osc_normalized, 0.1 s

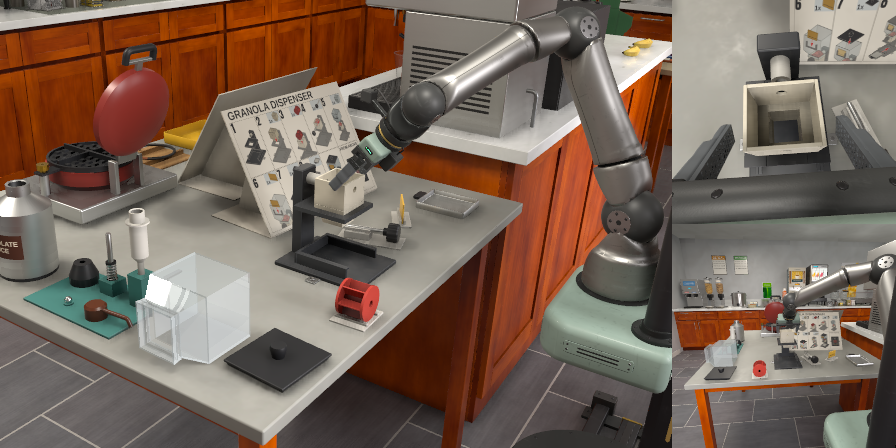R 528 293 205, 65 0 -76, 1 -100 0, 99. Base. Camera -173 1479 709, 48 -78 -41, -84 -54 4

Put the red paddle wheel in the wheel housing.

[-0.099, 0.049, 0.035, 0.000, 0.000, 0.000, -0.79, 0.000, 0.000, 0.000]
